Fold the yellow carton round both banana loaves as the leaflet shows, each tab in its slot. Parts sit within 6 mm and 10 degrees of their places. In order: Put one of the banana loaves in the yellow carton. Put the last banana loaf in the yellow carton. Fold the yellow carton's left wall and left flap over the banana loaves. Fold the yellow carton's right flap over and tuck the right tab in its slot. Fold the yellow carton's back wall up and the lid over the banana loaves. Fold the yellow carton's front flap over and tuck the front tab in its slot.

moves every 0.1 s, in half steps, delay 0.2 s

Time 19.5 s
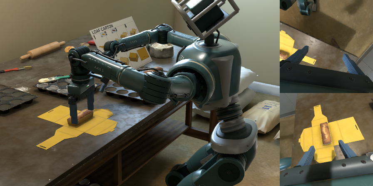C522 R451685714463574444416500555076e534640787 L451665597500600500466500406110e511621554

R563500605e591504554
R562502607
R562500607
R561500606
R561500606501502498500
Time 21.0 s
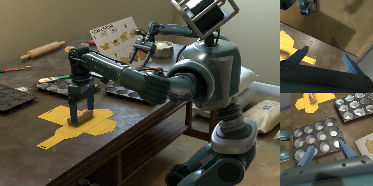C522 R499683797458574447421500562076e594645805 L451665597500600500466500406110e511621554

R561500606500506500500
R561502606500504500500
R559506605500504500500
R558514602501506498500
R557522600501506498500
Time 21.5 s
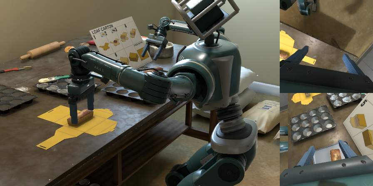C522 R515683824456574449424500565076e597645804 L451665597500600500466500406110e511621554

R546522582500506500500e468498505
R532520558e468498505
R516512529e480500503
R505506512e491502500
R499500502e500498500
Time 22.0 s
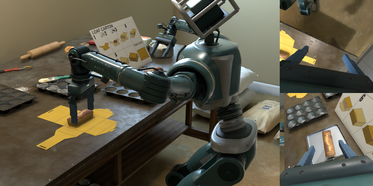C522 R525688842454574451427500568076e590645805 L451665597500600500466500406110e511621554

hold
hold
R492514493500500500492
R486528488
R481544481
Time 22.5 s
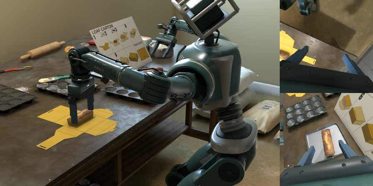C522 R525689842454574451427500568070e590645805 L451665597500600500466500406110e511621554

R480554478
R483560481
R488562489
R494554494
R497540496
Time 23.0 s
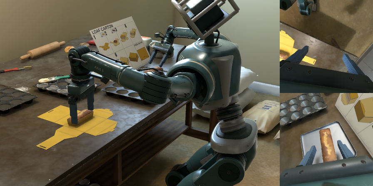C522 R521702838454574451427500568068e590649805 L451665597500600500466500406110e511621554

R500520500
hold
hold
R500500500500500500475
hold
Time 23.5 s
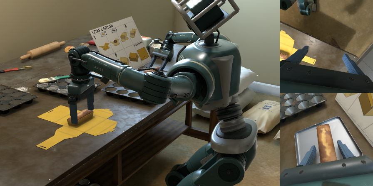C522 R520708837454574451427500568068e589650805 L451665597500600500466500406110e511621554

hold
hold
hold
hold
R500498500
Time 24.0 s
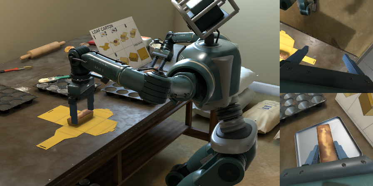C522 R520708838454574451427500568047e589650805 L451665597500600500466500406110e511621554

R500488500
R501474498
R499454497
R498436495
R493426487500500500500
R493432480
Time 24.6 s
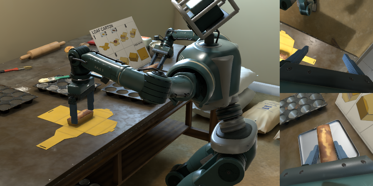C522 R520699837454574451427500568047e591648805 L451665597500600500466500406110e511621554

R493456483
hold
hold
R499500502
hold
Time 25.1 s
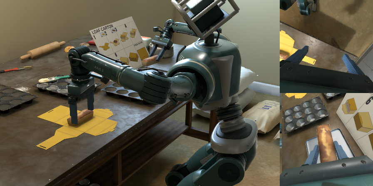C522 R519690834454574451427500568047e594646805 L451665597500600500466500406110e511621554

hold
R487500470
R471498436500498500500
R458498406500496500500
R451498389500496500500
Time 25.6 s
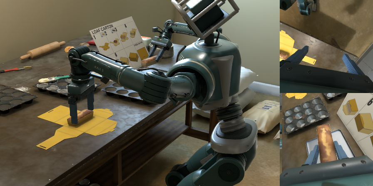C522 R516690828454574451427500568047e596646804 L451665597500600500466500406110e511621554

R446500377500496500500
R445498376500494500500
R445498376
R445498376499496502500e475496504 Le500502500
R445500379499496502500e465494506
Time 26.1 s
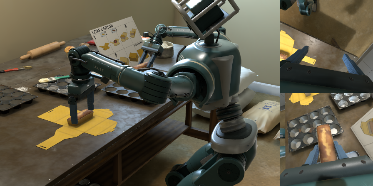C522 R502690798457575450424500565047e598646804 L451665597500600500466500406110e511621554

R444498378500494500500
R445500376498494499500
R445500376
R445500379499496502500
R445498376499494502500e412494498
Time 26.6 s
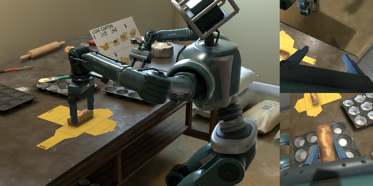C522 R488690766459575448421500562047e585645805 L451665597500600500466500406110e511621554

R445498376500494500500e404488488
R444498378500496500500e396490482
R444500378499496502500e396492473
R444498378499496502500e394490465
R445498379500496500500e390488451
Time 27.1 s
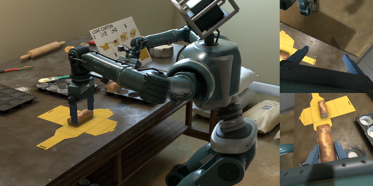C522 R474690734461575446419500558047e560643802 L451665597500600500466500406110e511621554

R444498378500496500500e391484440
R444502378499496502500
R444498378499496502500
R446510382
R448524387500498500500
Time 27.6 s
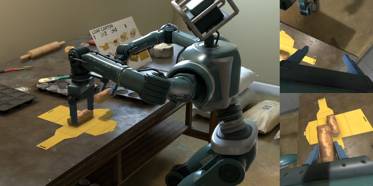C522 R459690702464574444416500555047e532641786 L451665597500600500466500406110e511621554

R457536412
R470538443
R484526475
hold
hold
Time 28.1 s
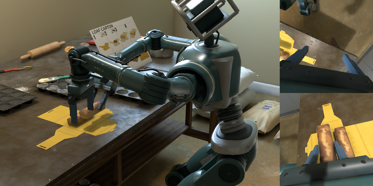C522 R450697682464575444416500554047e518644769 L451665597500600500466500406110e511621554

hold
R500500500
R500502500
R500514500
R499528502
R500542500
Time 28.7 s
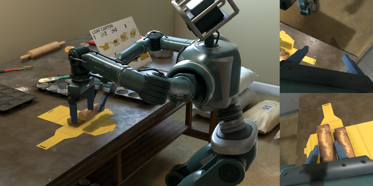C522 R450699682464575444416500554047e518645769 L451665597500600500466500406110e511621554

R500548500
R500544500e497516494
R499530502500500500514
R500514500500500500507 L500500500
hold
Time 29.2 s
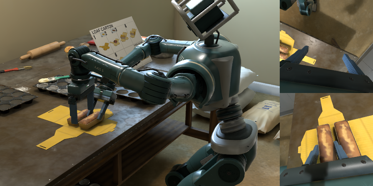C522 R450709682464575444416500554053e518650768 L451665597500600500466500406110e511621554

R500500500
hold
hold
R500478500
R500460496
R501458478
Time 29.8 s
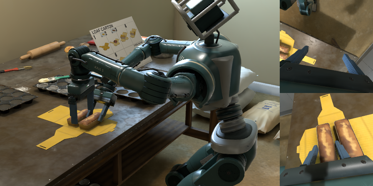C522 R450708682464575444416500554054e518649768 L451665597500600500466500406110e511621554

R510476457
R534490446
R557502449
R558516461
R538532477
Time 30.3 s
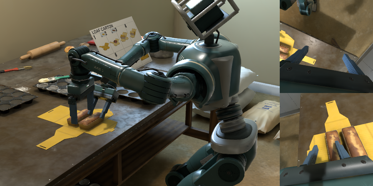C522 R456703672464575444416500554054e515644765 L451665597500600500466500406110e511621554

R517542489
R505540496
R494524503
R488510509
R484500512
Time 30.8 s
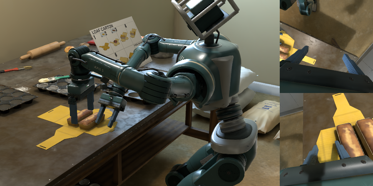C522 R461711669464575444416500554054e515648763 L451665597500600500466500406110e511621554

R489498508
R494498503e500494500
R500498500e500494500
Re500496500
R500498500
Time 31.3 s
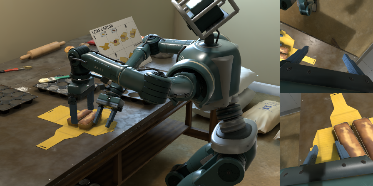C522 R459711671464575444416500554054e515647764 L451665597500600500466500406110e511621554

hold
hold
R504476497
R504450497
R485434510
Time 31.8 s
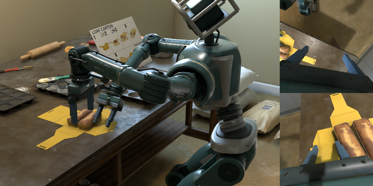C522 R459709671464575444416500554054e515646764 L451665597500600500466500406110e511621554

R468438521
R471460520
hold
hold
hold
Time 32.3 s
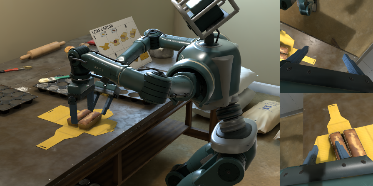C522 R455697674464575444416500554054e516641766 L451665597500600500466500406110e511621554

hold
hold
R498502499
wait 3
B500501501
B502505506
B505512513
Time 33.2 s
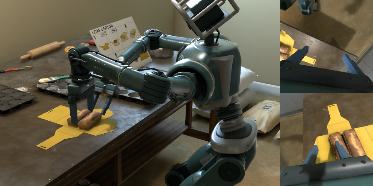C522 R454697673464575444416500554054e516642765 L451665597500600500466500406110e511621554

B508519520
R499502497 B510524526
B512529531
B513533536
B514536539
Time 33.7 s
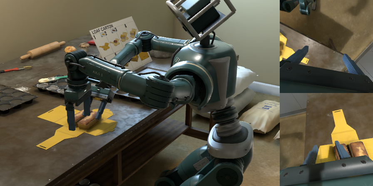C522 R447697656468574441412500547054e501642753 L450665580500600500473500404110e513621541

B515537540
B515537540
B514536539
B513534537
B513531534
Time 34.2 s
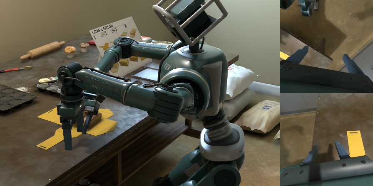C522 R437697623477575437406500534054e477642726 L450665547500600500487500401110e519621518

B511526529
B509521524
B506516517
B504509510
hold
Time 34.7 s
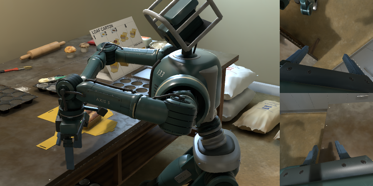C522 R433697599483575436403500525054e463641705 L454665525500600500497500400110e525621503

hold
hold
hold
hold
hold
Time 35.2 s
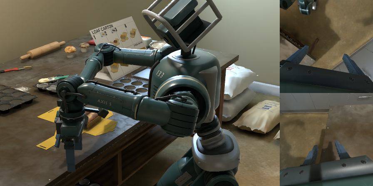C522 R433697597484575435403500524054e462641704 L454665524500600500497500400110e525621502

R507498529507494504460 L507522479500504500460
R516496559514488508460 L515544456500510500460
R520494577518484510460 L519558444500512500460
R521494578518482510460 L514560446499514502460e499650486
R521496582518480510500 L508564452498514499460e490638497
R523496588519478508500 L484564475498514499460e498518499
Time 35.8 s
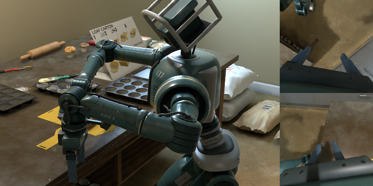C522 R436696609485579441402493516027e465637714 L457673515500600500490500400087e527643498

R524494593520478509500 L454556505498516499460e491386504
R526492599522476510500 L434540530497518501460e457334520
R528496599523474508500 L422524551499518502460e422362539
R527492601522474505500 L414510569499518502460e404400550
R528492611524472506500 L412504586502518501463
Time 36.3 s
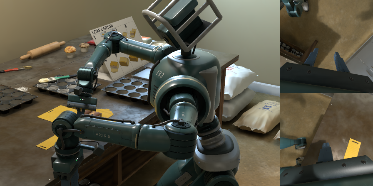C522 R442695633488587453402483494000e473633731 L448687514501600499476500403042e519624502

R531492619526470507500 L412502598502520501500
R533492623525468504500 L416500607501522503500
R532490625525466504500e568490562 L427500613501522503500
R532490625526466503500 L437500619501522503500
R531490622526466503500 L447500622502520501500
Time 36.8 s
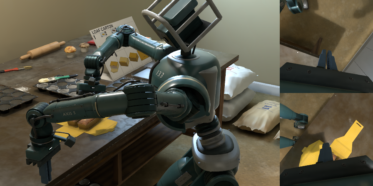C522 R450692662494595469408482465000e489631748 L426688537500600499460499408000e493612519

R531490622525466500500 L457500625500518500500
R531490622523466499500 L464500624500514500500
R531492615523470496500 L474500618e451508560
R528496607521472495500 L480500612502504501500e454542534
R525506600521472495500 L486502597e456572514
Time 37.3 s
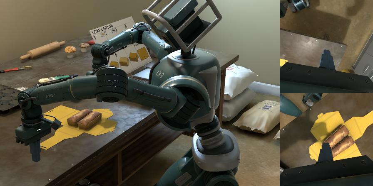C522 R459690693499599487423491437000e507633760 L414688568500600498446499416000e476610537

R522520597518472496500 L491502559502500501500e473556503
R520524584516476495500 L496500520e491524500
R513514551511484497500
R505506516
hold
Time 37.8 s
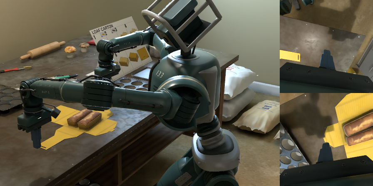C522 R465693717503600502440504420000e520638765 L412688584500600499446499416000e470620539

hold
hold
hold
R498498499
hold
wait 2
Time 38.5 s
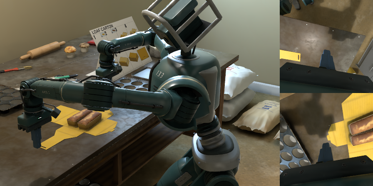C522 R465693718504600504441505419000e520638765 L412688584500600499446499416000e470620539

R503506511503498499500 L528492490
R508514523504496497500 L560482478
R512518527504494497500 L587470466
R511516526505492498500 L602464460e572468430
R507510517 L613464457e584470430
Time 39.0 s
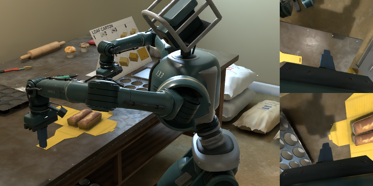C522 R466695721505600505443507418000e522639766 L422685580499600499446499416000e477617531

L615464456e589484428
L615464456e589504428
L615464456498498499500e590520431
L615464456
L615464456
